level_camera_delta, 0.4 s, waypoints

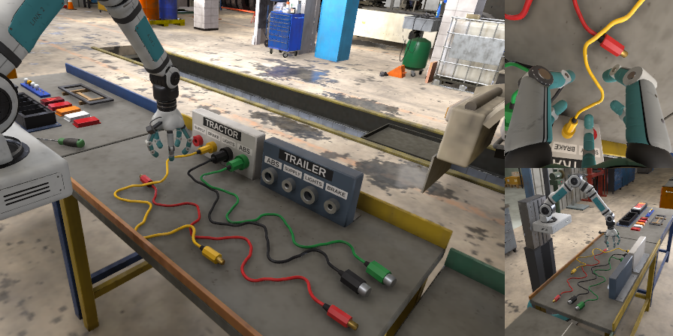R -238 530 1129, 0 100 10, -29 -9 95, 79, tips 0 -47 147, 45 -15 146, 27 38 146, -28 38 146, -45 -15 146. Base. Camera 1493, 3 46 89, 100 -7 0

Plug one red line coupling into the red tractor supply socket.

R463530451502444502499t500500500i500500500m500500500r501500500l499500500 B500500500
